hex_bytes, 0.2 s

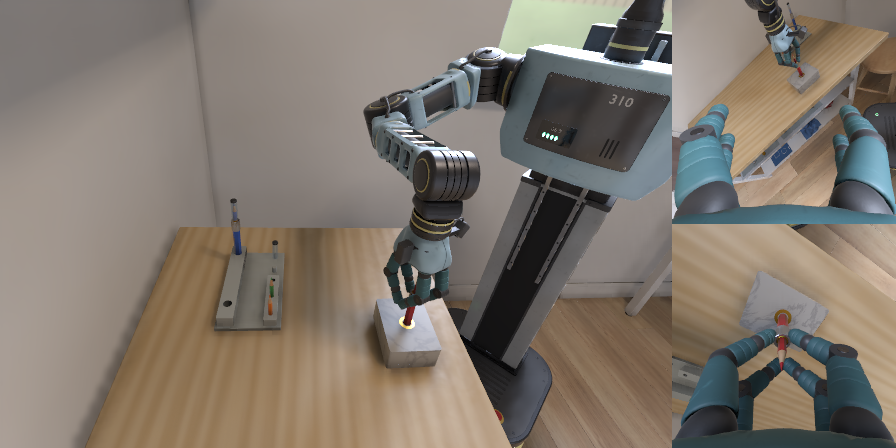R 156 427 433, -2 100 -1, 56 0 -83, 10, tips 19 -15 131, 19 12 131, -19 5 130, -19 -6 131. L 475 231 312, -81 57 16, 46 43 78, 112, tips 19 66 131, 19 -66 131, -19 -66 131, -19 66 131. Base. Camera 551, 4 56 83, 100 -8 0

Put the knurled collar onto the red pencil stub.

8008008007FE7FF807FFA800800800800800800800800800800800800800800800800800800000800800800800800800800800800800800800800800800
